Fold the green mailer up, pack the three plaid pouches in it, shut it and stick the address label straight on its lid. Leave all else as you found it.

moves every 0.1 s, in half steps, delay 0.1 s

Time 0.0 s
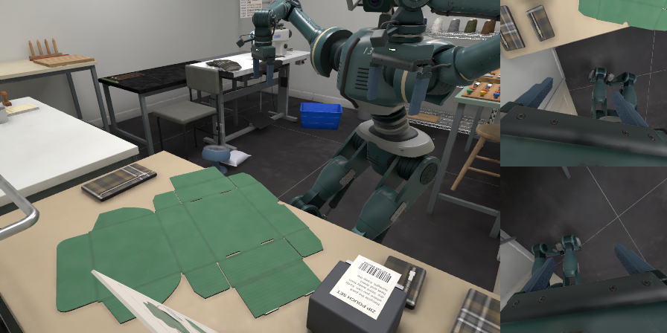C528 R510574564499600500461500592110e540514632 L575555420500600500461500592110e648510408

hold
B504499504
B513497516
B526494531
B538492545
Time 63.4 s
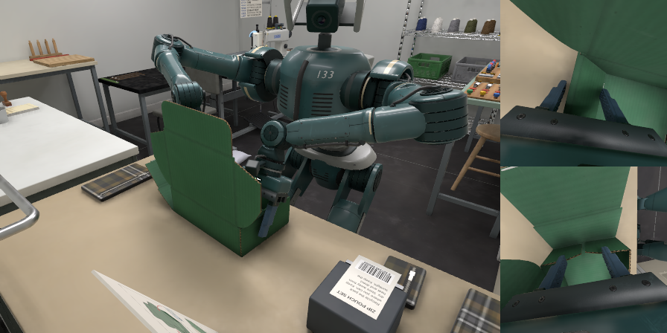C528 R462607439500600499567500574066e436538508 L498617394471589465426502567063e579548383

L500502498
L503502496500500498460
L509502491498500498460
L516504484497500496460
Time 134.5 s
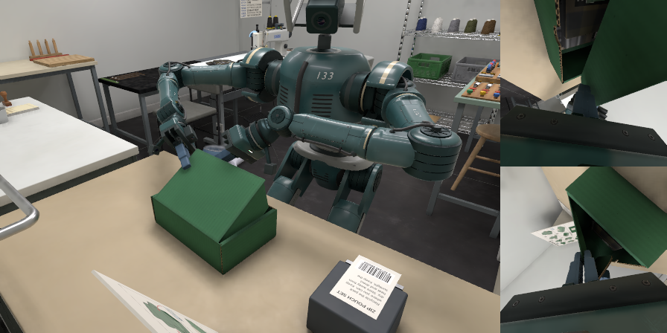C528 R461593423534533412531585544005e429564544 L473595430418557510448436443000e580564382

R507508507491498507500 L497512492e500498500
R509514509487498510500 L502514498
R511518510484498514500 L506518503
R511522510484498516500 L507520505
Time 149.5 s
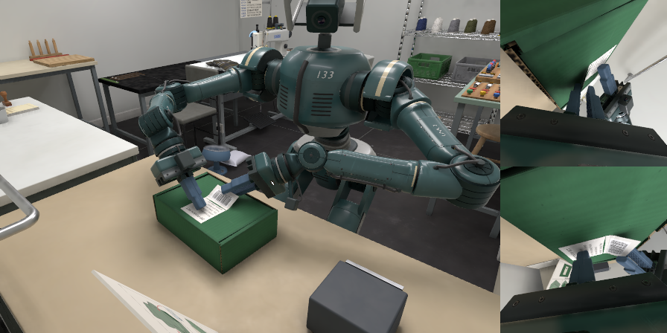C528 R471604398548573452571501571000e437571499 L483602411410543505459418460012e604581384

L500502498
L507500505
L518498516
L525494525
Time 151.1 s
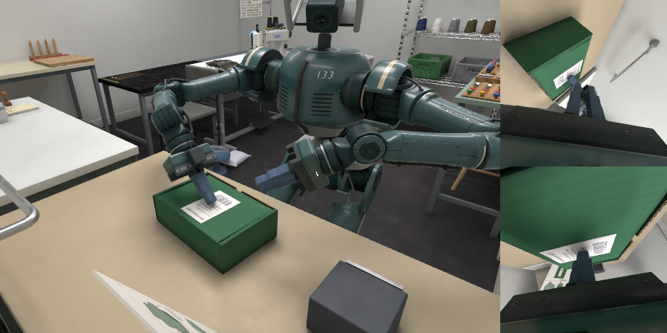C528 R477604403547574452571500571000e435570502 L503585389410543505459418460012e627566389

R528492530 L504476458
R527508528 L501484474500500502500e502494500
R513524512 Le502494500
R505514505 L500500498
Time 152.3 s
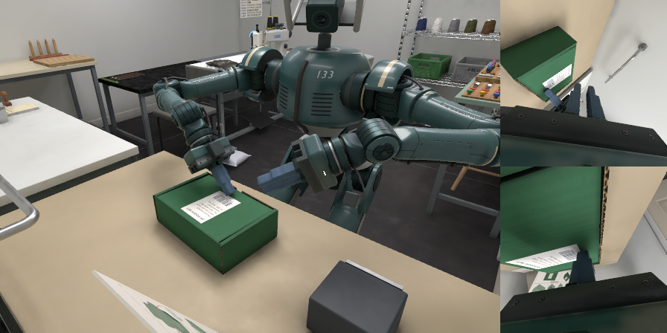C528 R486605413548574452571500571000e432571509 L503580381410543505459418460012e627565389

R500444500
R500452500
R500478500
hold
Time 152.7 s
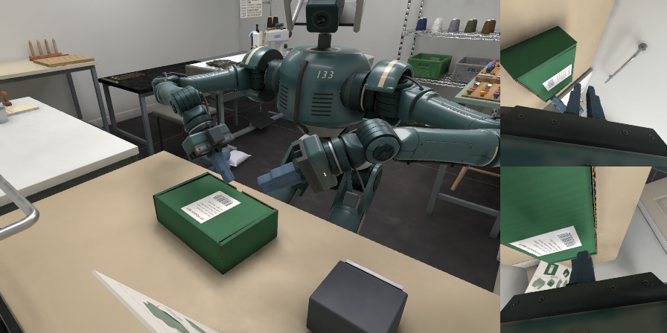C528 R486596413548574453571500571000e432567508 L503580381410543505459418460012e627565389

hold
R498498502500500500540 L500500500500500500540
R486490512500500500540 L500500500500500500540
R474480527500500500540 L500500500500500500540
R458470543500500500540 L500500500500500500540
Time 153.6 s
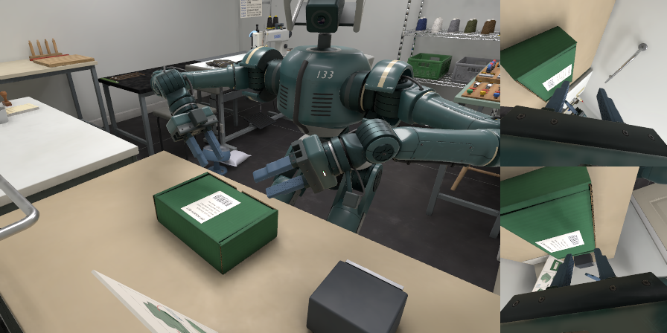C528 R474587425547574452571500570043e429563522 L503580381410543505459418460057e627565389

R446462555502498500540 L500500500500500500540
R451464548500500500540 L500500500500500500535
R461474539500500500540
R470480528
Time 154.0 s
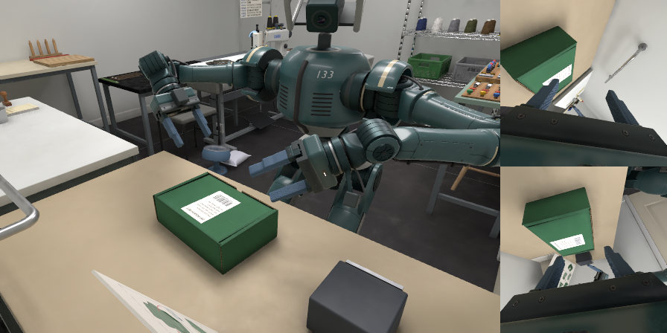C528 R463579437548574453571500571079e428560534 L503580381410542505459418460093e627565389

R481486520
R491494509
hold
hold
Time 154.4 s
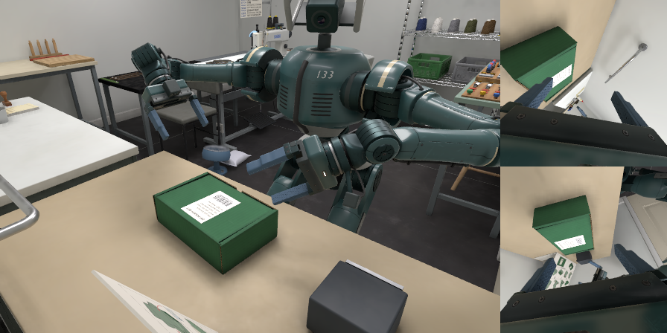C528 R458575441548574453570500571110e428559538 L503580381410543505459418460110e627565389

hold
hold
hold
hold
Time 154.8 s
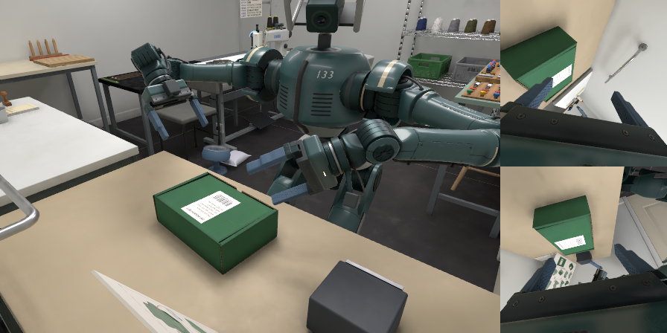C528 R458576441548574453570500571110e428559538 L503580381410543505459418460110e627565389

hold
hold
hold
hold
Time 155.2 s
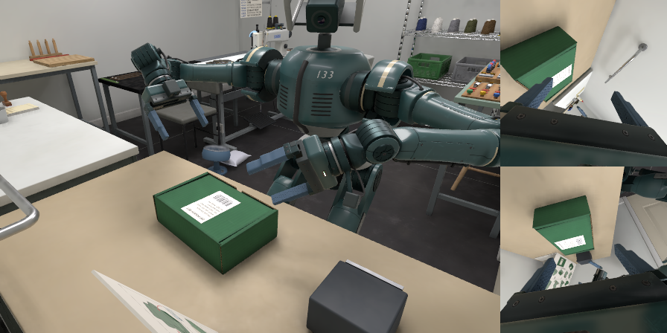C528 R458576441548574453570500571110e428559538 L503580381410543505459418460110e627565389

done
